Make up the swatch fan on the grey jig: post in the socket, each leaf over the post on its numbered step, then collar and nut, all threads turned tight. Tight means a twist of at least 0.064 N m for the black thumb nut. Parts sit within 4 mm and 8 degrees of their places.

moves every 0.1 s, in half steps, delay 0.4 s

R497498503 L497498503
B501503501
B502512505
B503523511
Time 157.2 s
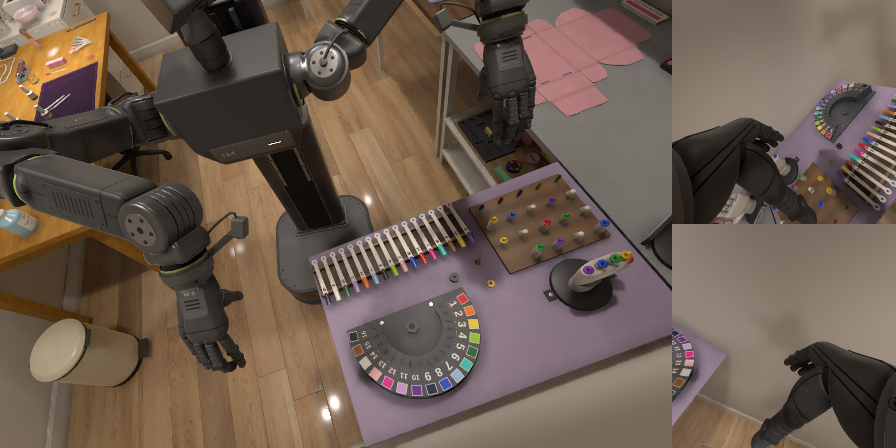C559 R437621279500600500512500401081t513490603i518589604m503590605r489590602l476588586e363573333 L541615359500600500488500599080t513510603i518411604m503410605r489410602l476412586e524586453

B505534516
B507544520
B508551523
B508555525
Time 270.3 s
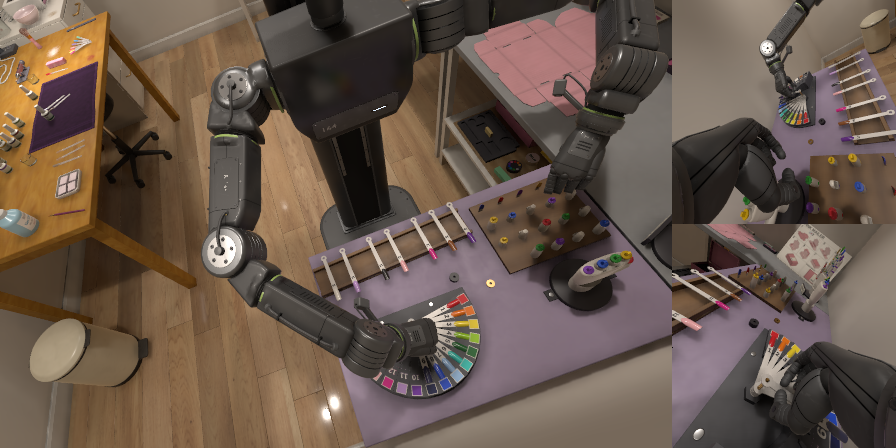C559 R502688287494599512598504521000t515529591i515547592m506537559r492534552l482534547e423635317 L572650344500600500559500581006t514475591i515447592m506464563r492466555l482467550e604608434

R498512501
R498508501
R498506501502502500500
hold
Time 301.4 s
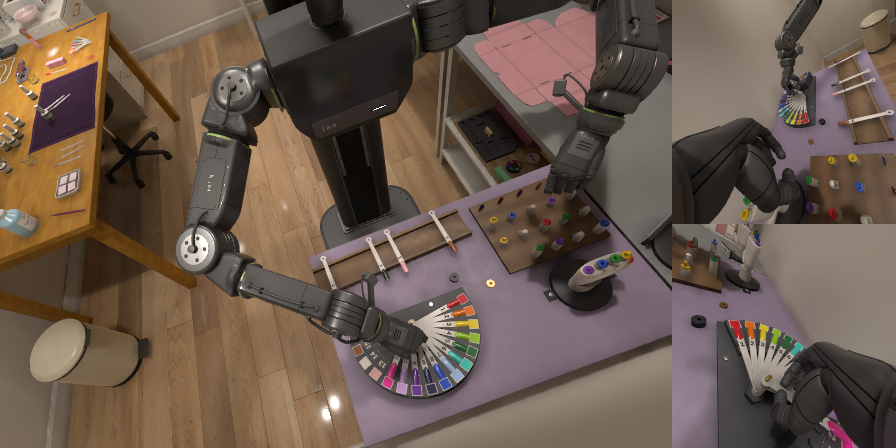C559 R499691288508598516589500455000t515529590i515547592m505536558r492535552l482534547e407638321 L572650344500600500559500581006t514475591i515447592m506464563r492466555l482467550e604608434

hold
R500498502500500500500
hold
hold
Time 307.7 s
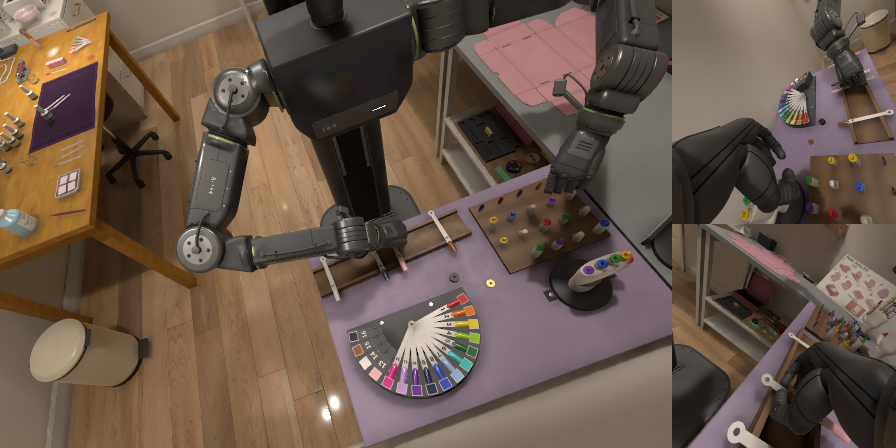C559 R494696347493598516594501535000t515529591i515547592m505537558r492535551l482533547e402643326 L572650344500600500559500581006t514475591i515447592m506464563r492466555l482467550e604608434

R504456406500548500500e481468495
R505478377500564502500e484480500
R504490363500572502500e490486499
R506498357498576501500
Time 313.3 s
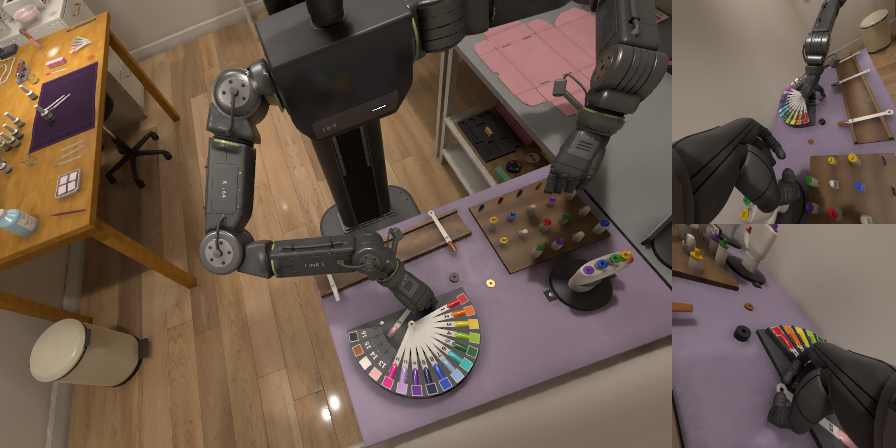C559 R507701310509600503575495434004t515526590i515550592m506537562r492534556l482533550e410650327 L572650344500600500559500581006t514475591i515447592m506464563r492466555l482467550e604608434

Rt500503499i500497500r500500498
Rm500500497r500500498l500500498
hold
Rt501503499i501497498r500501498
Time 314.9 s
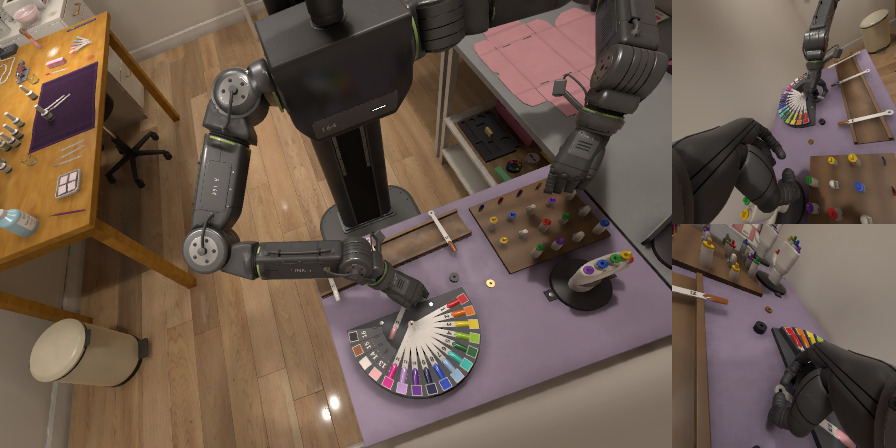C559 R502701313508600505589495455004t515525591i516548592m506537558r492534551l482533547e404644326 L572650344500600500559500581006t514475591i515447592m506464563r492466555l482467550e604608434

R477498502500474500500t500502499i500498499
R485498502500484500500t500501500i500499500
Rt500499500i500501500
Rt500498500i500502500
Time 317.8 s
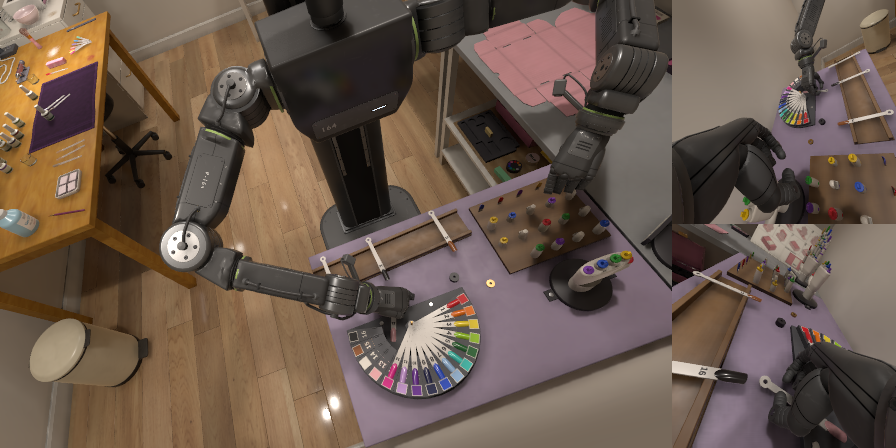C559 R493701309502598518600500490005t514526590i515553591m505536562r492534556l482533550e402633321 L572650344500600500559500581006t514475591i515447592m506464563r492466555l482467550e604608434

Rt500504500i500495500
hold
Rt500503500i500495500
Rt500502500i501495500
Rt500500501i501495500
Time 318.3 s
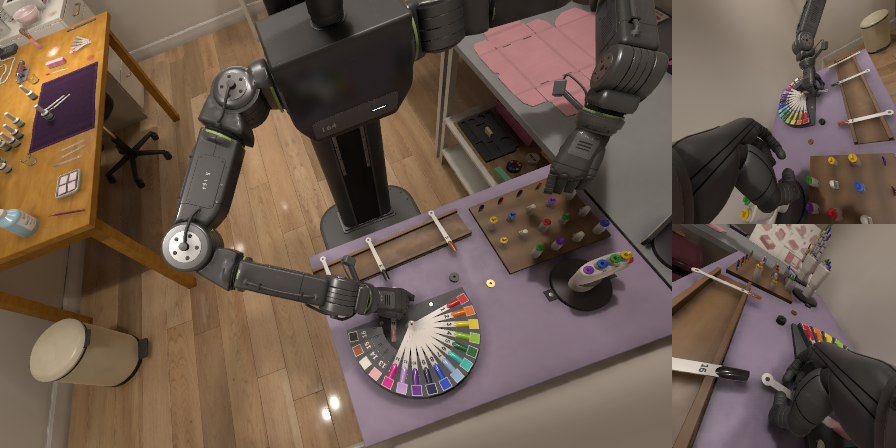C559 R493702309502598518599500490004t514527590i515552591m505536562r492534556l482533550e402634322 L572650344500600500559500581006t514475591i515447592m506464563r492466555l482467550e604608434

Rt500500499i500498498m500500499r500500499l500500499
Rt500501498i500499498m500500498r500500498l500500498
R500496502t500505498i500497499m500500497r500500497
R500492502l501500498
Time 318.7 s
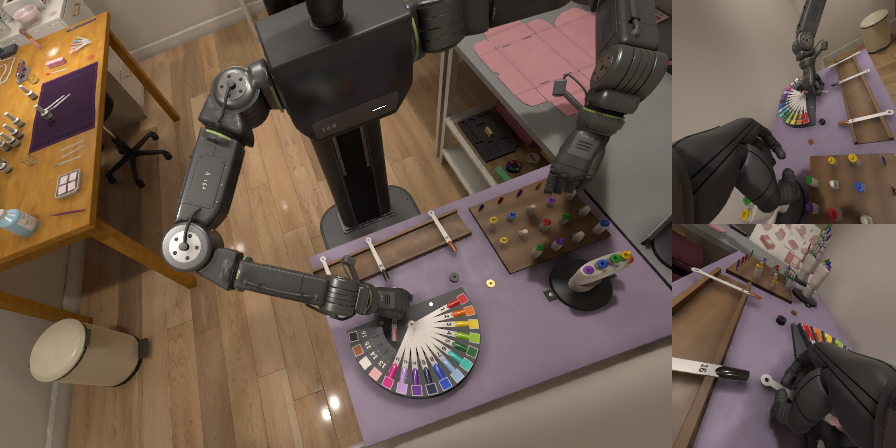C559 R493702309502598518599500490000t514530591i515547593m505536562r492534556l482533550e402634322 L572650344500600500559500581006t514475591i515447592m506464563r492466555l482467550e604608434

R500484502
R498480501t501503499i501496498m500500498r500501498
R498478501
hold
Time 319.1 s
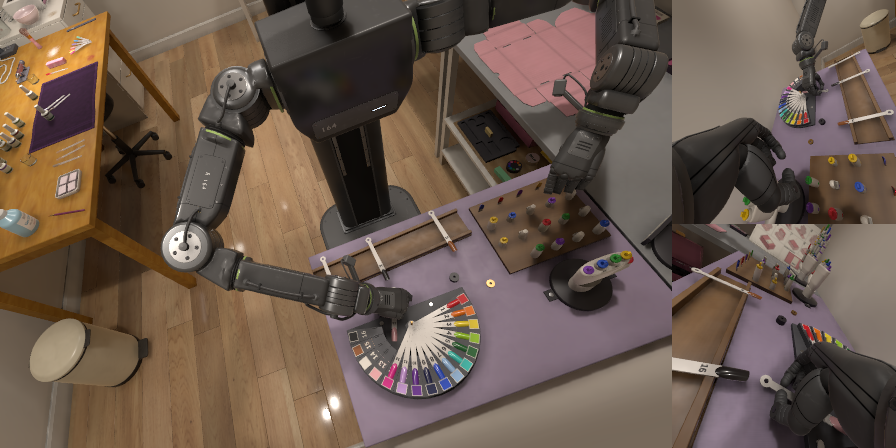C559 R493702309502598518599500490000t514529590i515547592m505536560r492534554l482533549e402634322 L572650344500600500559500581006t514475591i515447592m506464563r492466555l482467550e604608434

hold
hold
hold
R500488502e501488496
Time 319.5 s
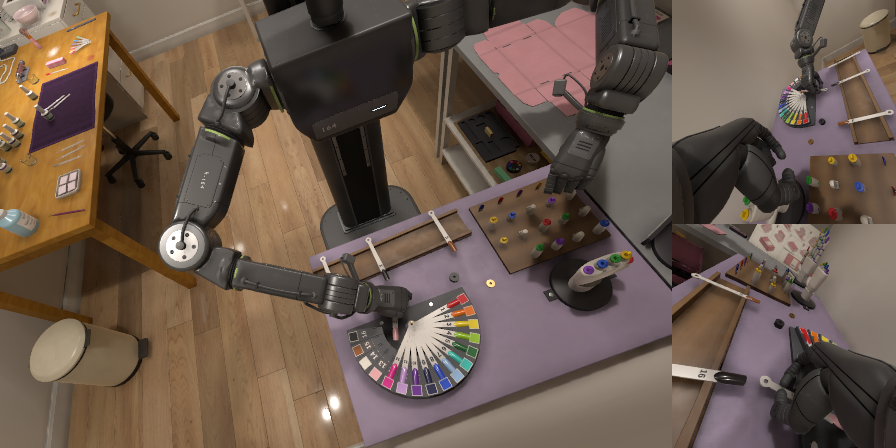C559 R493699309502598518599500490000t514530591i516547593m505536558r492535552l483533547e401632321 L572650344500600500559500581006t514475591i515447592m506464563r492466555l482467550e604608434

R500474502
R499448498500504500500
R500432492500510498500
R504430468500528494500
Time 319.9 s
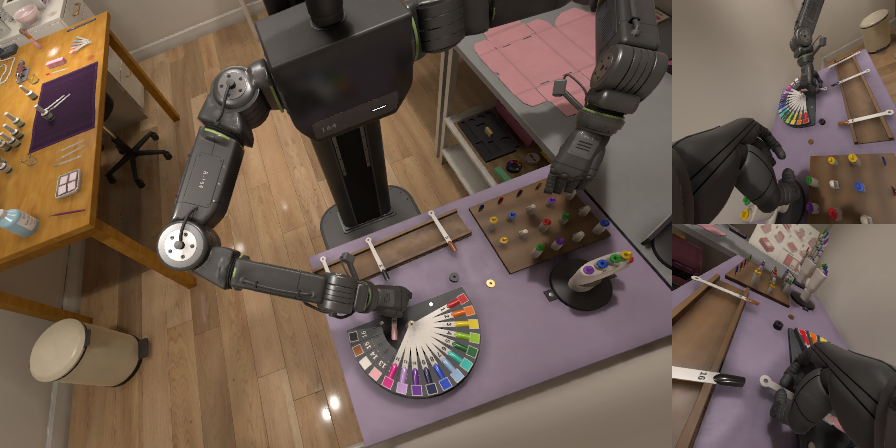C559 R493698309502598518599500490000t515530591i516547593m505536558r492535552l483533547e401631321 L572650344500600500559500581006t514475591i515447592m506464563r492466555l482467550e604608434

R508444446501548490500
R512466431502564486500
R513484425500570484500
R513498427500566484500
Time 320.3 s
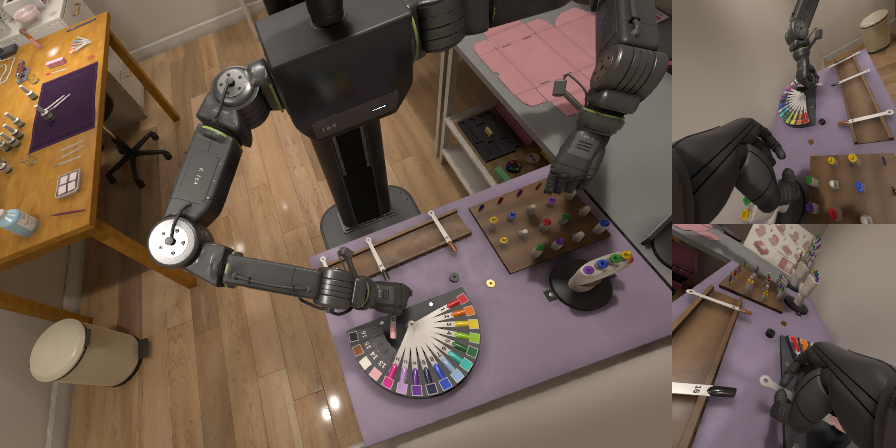C559 R493688307504598517599499483000t515530591i516547593m505536558r492535552l483533547e399626321 L572650344500600500559500581006t514475591i515447592m506464563r492466555l482467550e604608434

R510504437500558485500
R507512456501540490500
R504520478500524494500
R502518492
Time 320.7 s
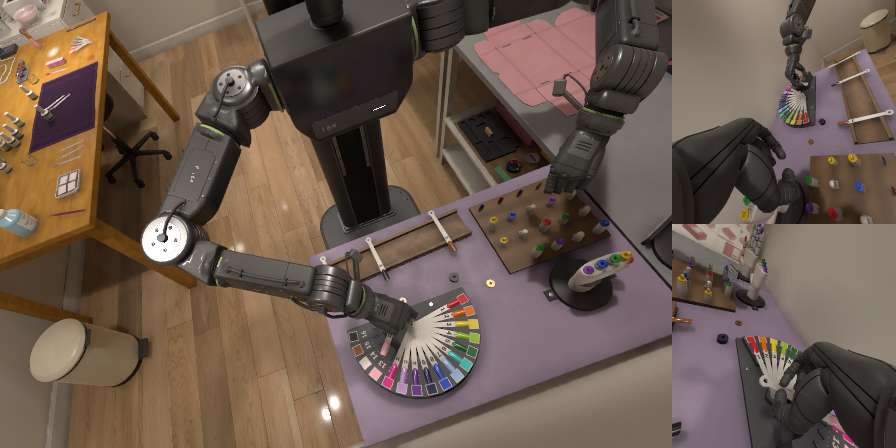C559 R496683296517598515587492451000t515530591i516547593m505536558r492535551l483533547e398626321 L572650344500600500559500581006t514475591i515447592m506464563r492466555l482467550e604608434

hold
hold
hold
hold
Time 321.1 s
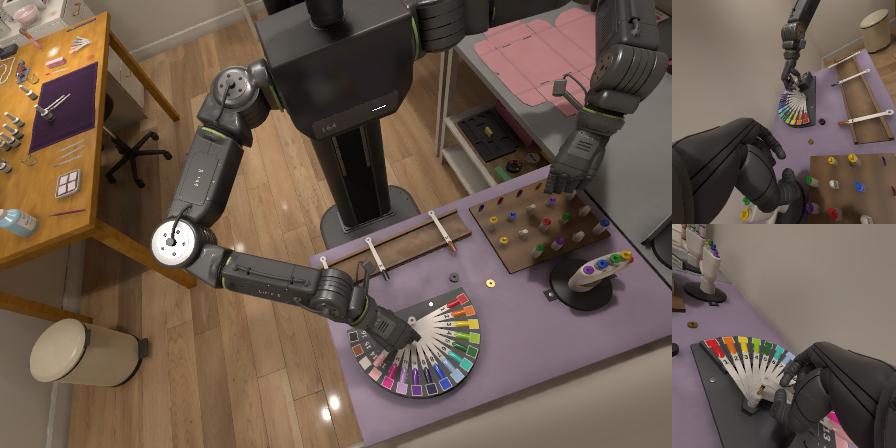C559 R498686288525596510573488432000t515530591i516547593m505536558r492535551l483533547e399630322 L572650344500600500559500581006t514475591i515447592m506464563r492466555l482467550e604608434

R498498501496496499500
R497498503492492498500
R497498503490490498500e496492499
R497500503490490498500
R498500501492492498500
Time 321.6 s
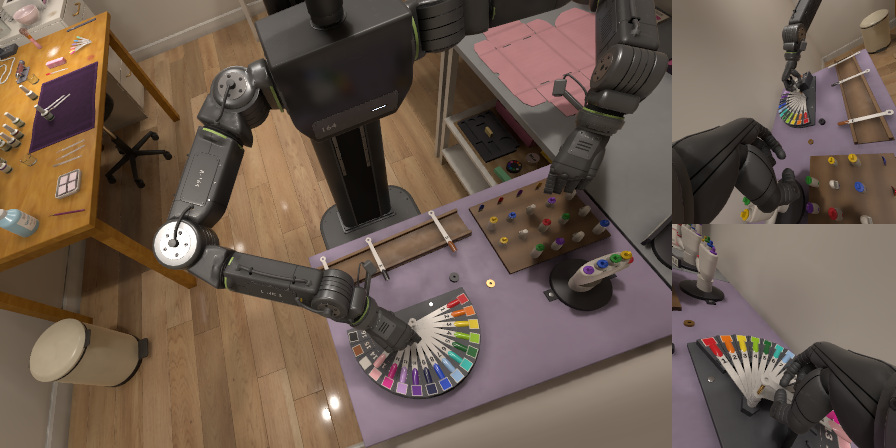C559 R498686288525596510572488432000t515530591i516547593m505536558r492535551l483533547e399632322 L572650344500600500559500581006t514475591i515447592m506464563r492466555l482467550e604608434

hold
hold
R498498501
hold
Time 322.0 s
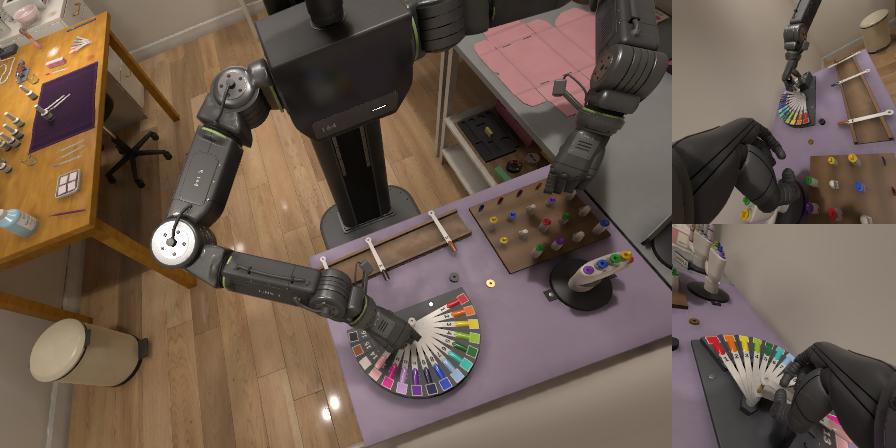C559 R498686288526596506576483437000t515530591i516547593m505536558r492535551l483533547e398631322 L572650344500600500559500581006t514475591i515447592m506464563r492466555l482467550e604608434

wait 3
R500500502
R500504502
R498506501
R498506501
R498506501
hold
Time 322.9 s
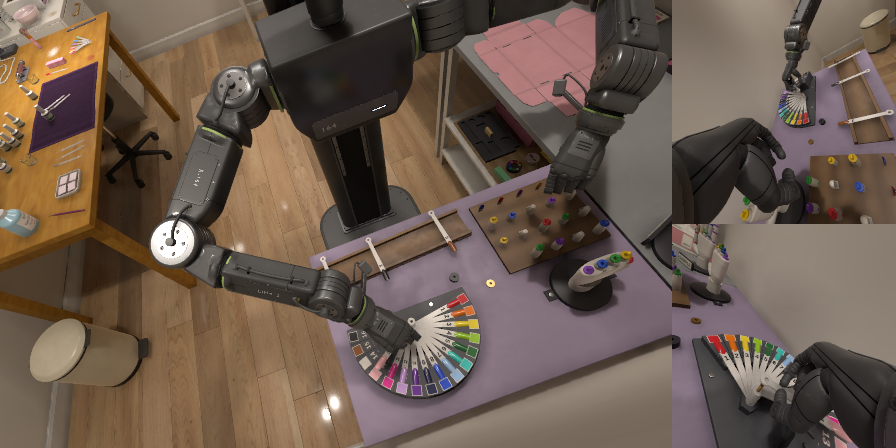C559 R498686288527596505577482438000t515530591i516547593m505536558r492535551l483533547e398631322 L572650344500600500559500581006t514475591i515447592m506464563r492466555l482467550e604608434

hold
hold
R500504502
R500510502
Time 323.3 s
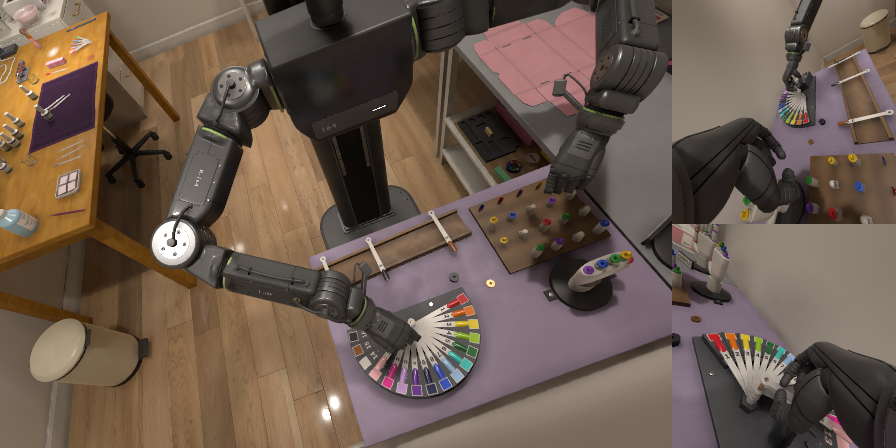C559 R498688288527596505577482438000t515530591i516547593m505536558r492535551l483533547e398631322 L572650344500600500559500581006t514475591i515447592m506464563r492466555l482467550e604608434

R500512502502502500500
R498512501
R498510501
R498508501500500498500
R498506501
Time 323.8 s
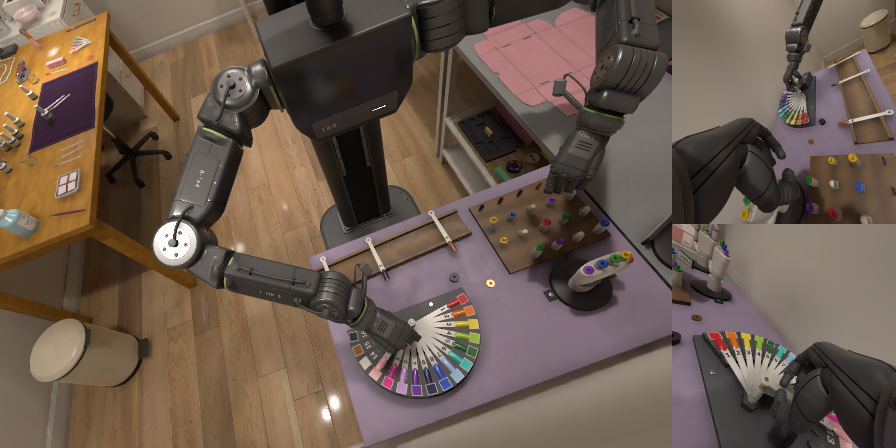C559 R498689288527596505577482438000t515530591i516547593m505536558r492535551l483533547e399632322 L572650344500600500559500581006t514475591i515447592m506464563r492466555l482467550e604608434

R498506501
R498504501500500498500
hold
hold
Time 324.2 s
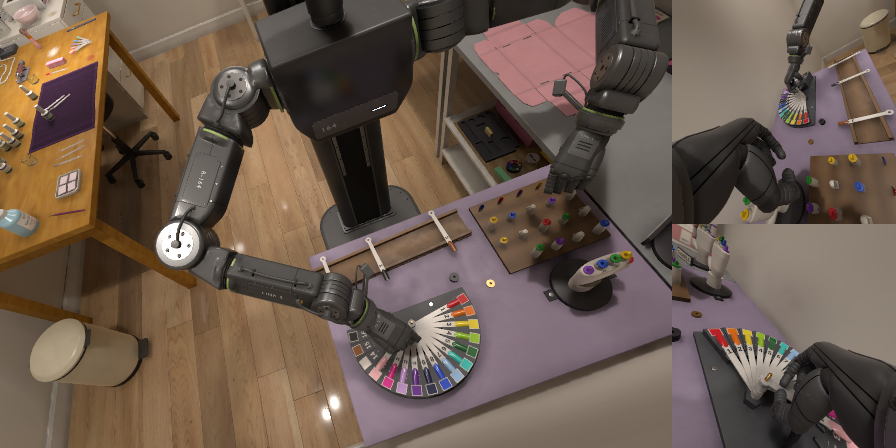C559 R498691288527596506576483437000t515530591i516547593m505536558r492535551l483533547e399633322 L572650344500600500559500581006t514475591i515447592m506464563r492466555l482467550e604608434

hold
Rt500501500i500498499
Rt501500500i500499500
Rt500499500i500501500
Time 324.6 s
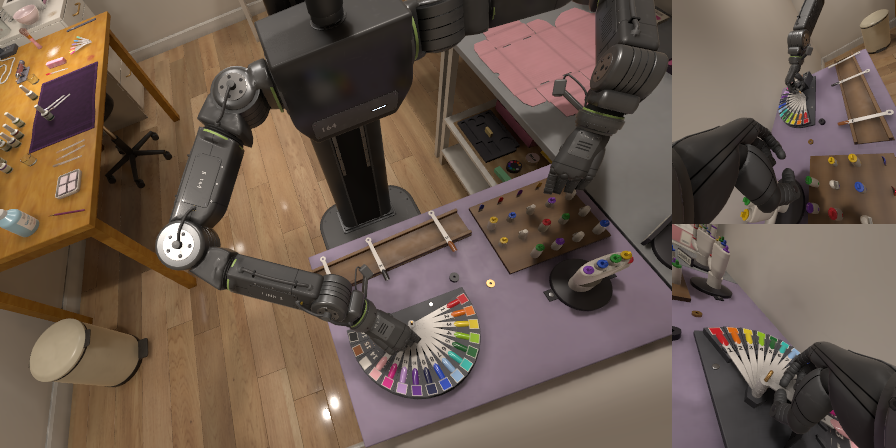C559 R498692288528596506576482437000t515530591i516547593m505536558r492535551l483533547e399633323 L572650344500600500559500581006t514475591i515447592m506464563r492466555l482467550e604608434

Rt500498500i500502500
Rt500497500i500503500
Rt499496499i499506499m500500502r500500501l500500501
Rt499498499m500500503r500500502
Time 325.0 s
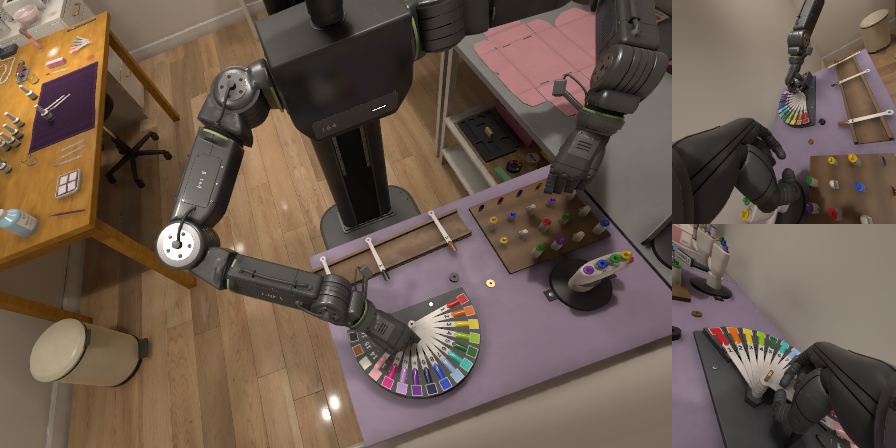C559 R498692288528596506576482437000t515529591i516547593m505536558r492535551l483533547e399633323 L572650344500600500559500581006t514475591i515447592m506464563r492466555l482467550e604608434

Rt500499500m500500504
Rr500500502l500500502
hold
R500494502
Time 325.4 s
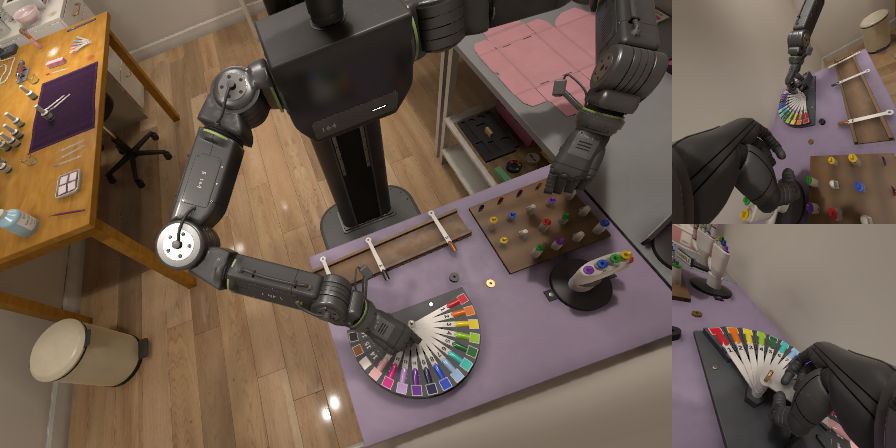C559 R498692288528596506576482437006t514526590i515552592m505536559r492535552l482533548e399633323 L572650344500600500559500581006t514475591i515447592m506464563r492466555l482467550e604608434

R500484502i500499500r500499501
R495470505500498500500
R489452512500494502500
R472452528499482504500
R450470551500466506500
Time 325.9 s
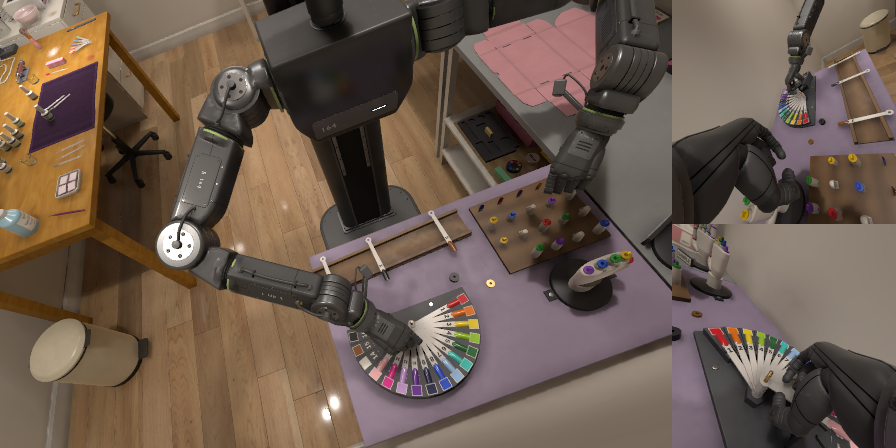C559 R498691288528596506576482437007t515525591i515553592m505536562r492534555l482533550e399633323 L572650344500600500559500581006t514475591i515447592m506464563r492466555l482467550e604608434

R425492574500450508500
R409504588499440510500
R403508597499436512500
R402508601501434513500
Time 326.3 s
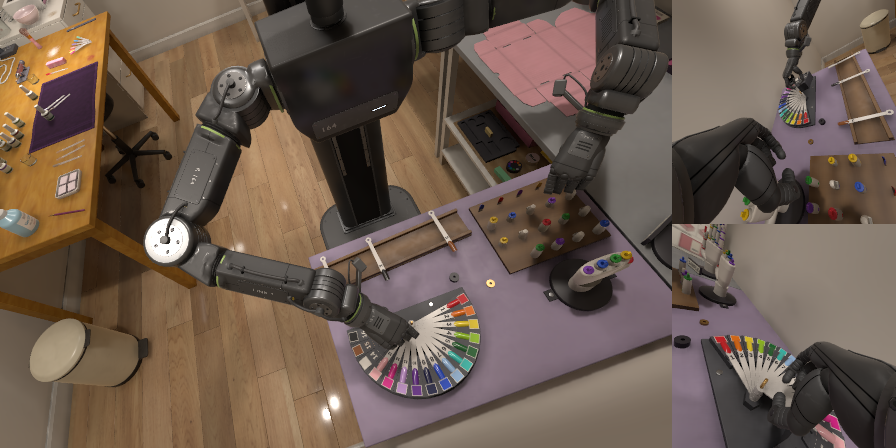C559 R493684292525597508582484445006t515525591i515553592m505536562r492534555l482533550e394627323 L572650344500600500559500581006t514475591i515447592m506464563r492466555l482467550e604608434

R401508603501432513500
R401508603501430513500
R404510601501432513500
R410512594501436513500
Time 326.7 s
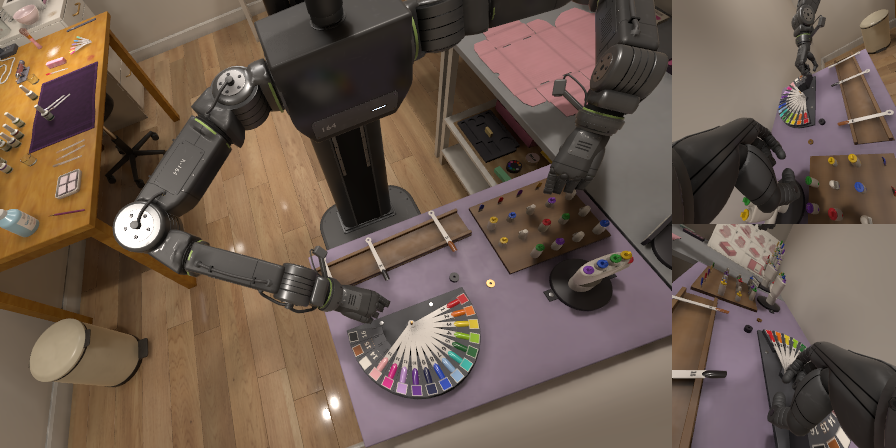C559 R479685306515598513596489473006t515525591i515553592m505536562r492534555l482533550e385622328 L572650344500600500559500581006t514475591i515447592m506464563r492466555l482467550e604608434

R424522578501448511500e475494526
R446542556502464509500e491504512
R469550533501478504500e502510500
R485546517
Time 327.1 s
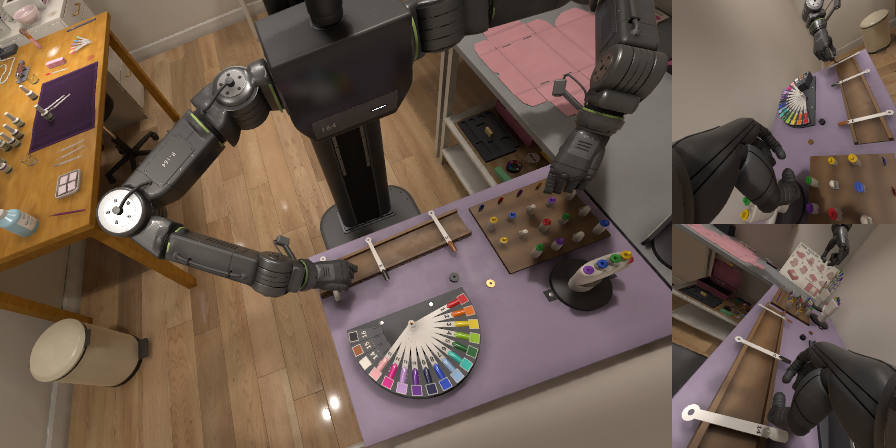C559 R462687323502599516599496513006t515525591i515553592m505536562r492534555l482533550e374621336 L572650344500600500559500581006t514475591i515447592m506464563r492466555l482467550e604608434

R494530507
hold
hold
hold
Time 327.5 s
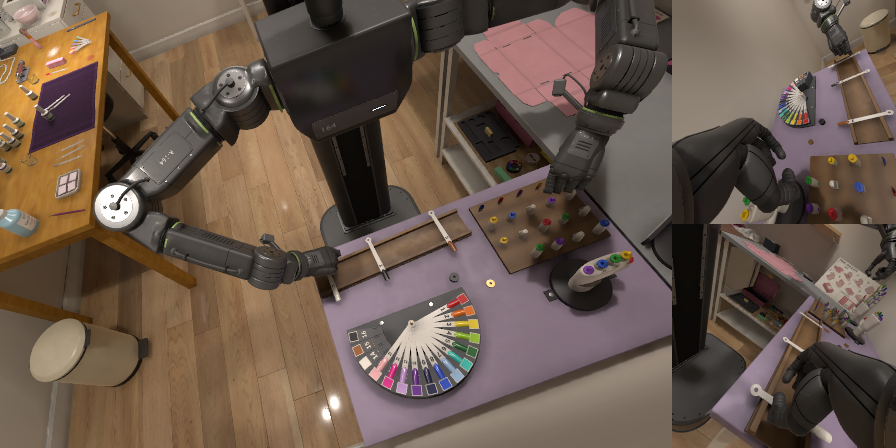C559 R453693332494599516594500534006t515525591i515553592m505536562r492534555l482533550e371621340 L572650344500600500559500581006t514475591i515447592m506464563r492466555l482467550e604608434

hold
R498506500
R496512499502498500500
R496516499
R498514500
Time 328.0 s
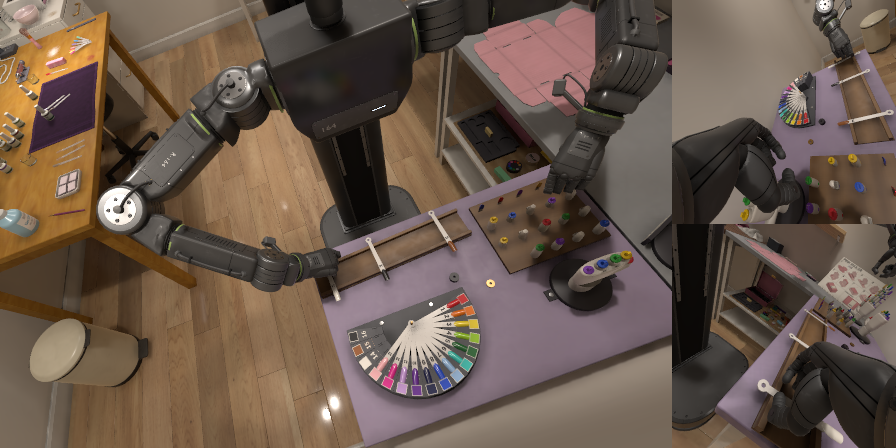C559 R452696333494599516594500535006t515525591i515553592m505536562r492534555l482533550e371622339 L572650344500600500559500581006t514475591i515447592m506464563r492466555l482467550e604608434

R500508502
R500504502
hold
Rt500502500i501497500
